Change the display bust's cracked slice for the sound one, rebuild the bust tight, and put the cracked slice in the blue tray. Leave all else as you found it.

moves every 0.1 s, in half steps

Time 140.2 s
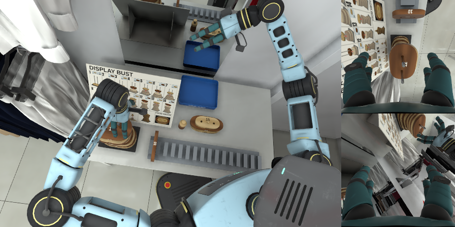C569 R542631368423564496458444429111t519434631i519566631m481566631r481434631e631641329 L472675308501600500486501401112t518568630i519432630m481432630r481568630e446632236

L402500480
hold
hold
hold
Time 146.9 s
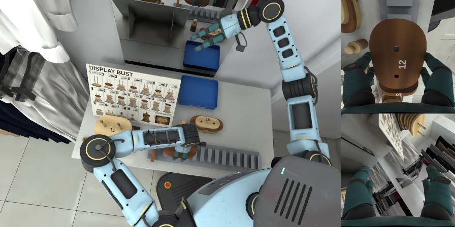C569 R542631368423564496458444429111t519434631i519566631m481566631r481434631e631641329 L534720290499600499487499401100t518558631i519441631m481441631r481558631e465641269

L501620494e516562509
L501596494e512544507
L500568496
L500546496
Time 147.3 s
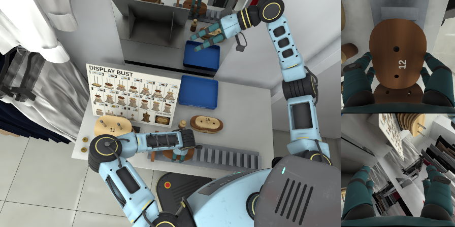C569 R542631368423564496458444429111t519434631i519566631m481566631r481434631e631640329 L534735289499600499487499401100t518558631i519441631m481441631r481558631e467649270

L500534496
hold
L499510497
hold
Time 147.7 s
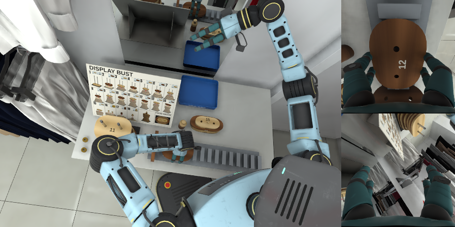C569 R542631368423564496458444429111t519434631i519566631m481566631r481434631e631641329 L534738289499600500487500401100t518558631i519441631m481441631r481558631e468652270

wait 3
L501502498t500488502i500519503m500520503r500481503
Lt500499500i500499500m500499500r500499500
Lt500502500i500498500m500498500r500502500
Lt500504500i500496500m500496500r500504500
Lt500511498i500491498m500491498r500510498
Lt500516494i500485494m500486494r500515494
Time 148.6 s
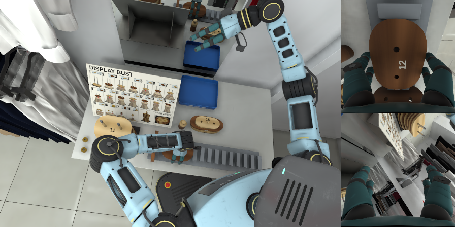C569 R542631368423564496458444429111t519434631i519566631m481566631r481434631e631641329 L534739289499600500487500401112t518564631i519436631m481436631r481563631e468652270

L499498497t500511495i500490495m500489495r500511495
Lt500505497i500494497m500494497
Lr500502499
hold
L501494498
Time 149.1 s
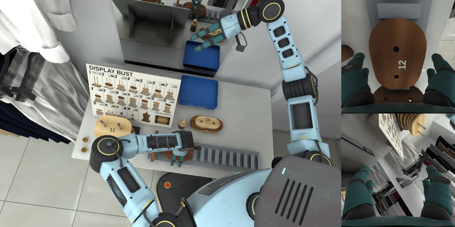C569 R542631368423564496458444429111t519434631i519566631m481566631r481434631e631641329 L534739289499600500487500401112t518574626i519425626m481426626r481574626e468652270

L501484498
L493460501
L477426503
L455402507
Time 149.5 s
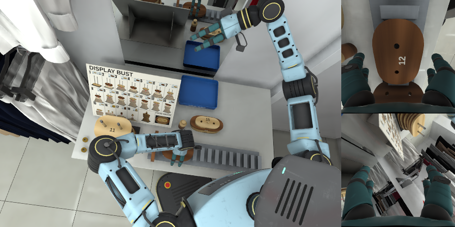C569 R542631368423563496458444429111t519434631i519566631m481566631r481434631e631641329 L533733290499600500487500401112t518574626i519425626m481426626r481574626e466649269

L431392512
Re496500503 L414394514500500500500e437432428
L406396517
L403396517
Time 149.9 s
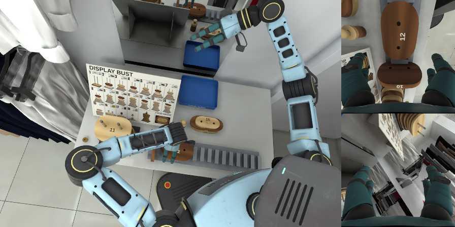C569 R542631368423564496458444429111t519434631i519566631m481566631r481434631e631641329 L521716292500600501487501401112t518574626i519425626m481426626r481574626e456639259

L402396519
L401398518
L401398518
L401398518
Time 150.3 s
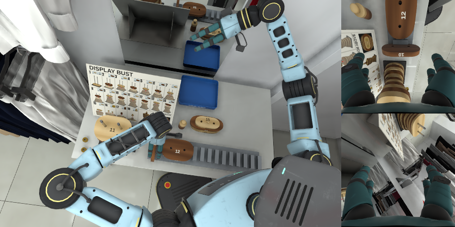C569 R542631368423564496458444429111t519434631i519566631m481566631r481434631e631641329 L505700295500600501487501401112t518574626i519425626m481426626r481574626e449632245

L401396518
L401398518
L395404520e491480454
L388418520e494486462
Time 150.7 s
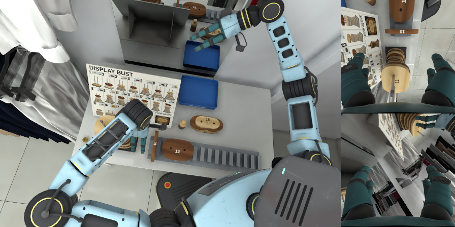C569 R542631368423564496458444429111t519434631i519566631m481566631r481434631e631641329 L489684299500600501487501401112t518574626i519425626m481426626r481574626e446629235

L377438523e495490468
L370460524499502502500
L363480524
L384492520
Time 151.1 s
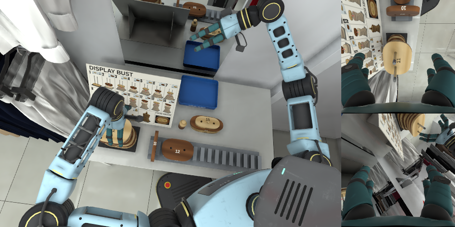C569 R542631368423564496458444429111t519434631i519566631m481566631r481434631e631641329 L469676303501600500486500401112t518574626i519425626m481426626r481574626e445629230

L422498512
hold
hold
hold
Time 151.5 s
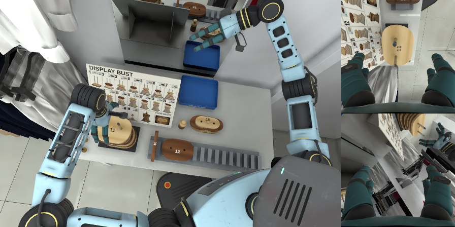C569 R541631368423564496458444429111t519434631i519566631m481566631r481434631e631641329 L459676304500600500486500401112t518574626i519425626m481426626r481574626e445629229

hold
hold
hold
L503522499t500505497i500495497m500495497r500505497
L504548500
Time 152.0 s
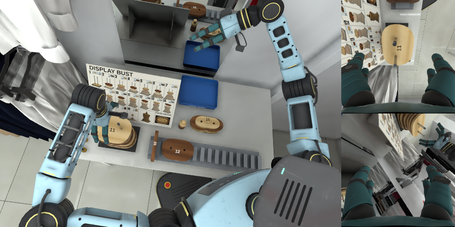C569 R541631368423564496458444429111t519434631i519566631m481566631r481434631e631641329 L459676304500600500486500401112t518575625i519425626m481425626r481575626e445629229

L504576500i500496497
L503592499
L501598498r500501499e498520503
L502598497
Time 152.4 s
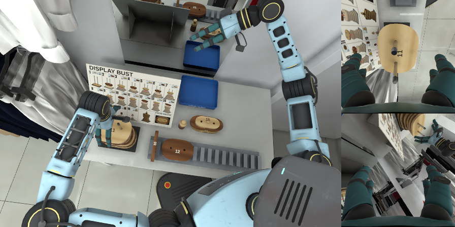C569 R541631368423564496458444429111t519434631i519566631m481566631r481434631e631641329 L460690305500600500486500401112t518579623i519421623m481421623r481579623e445633230

L504582497501500498500
L504562497
L504536497
L501518498
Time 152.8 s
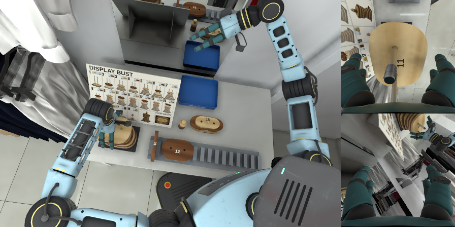C569 R541631368423564496458444429111t519434631i519566631m481566631r481434631e631641329 L460701305500600500486500401112t518579623i519421623m481421623r481579623e445636230

hold
hold
hold
Lt500494504i500507504m500507504r500494504
Lt500488508i500513508m500513508r500488508
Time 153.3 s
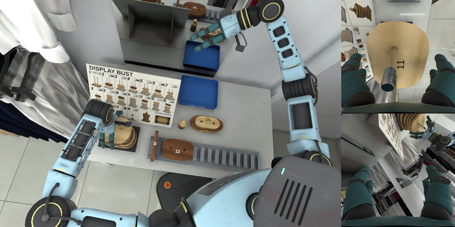C569 R541631368423564496458444429111t519434631i519566631m481566631r481434631e631641329 L460702305500600500486500401112t518578624i519422624m481422624r481578624e445636230

Lt500488507m500513507
Lt500487505i500511505m500512505r500488505
Lt500494502i500510502m500510502r500491502
Lt500501500i500504501m500502501r500495501
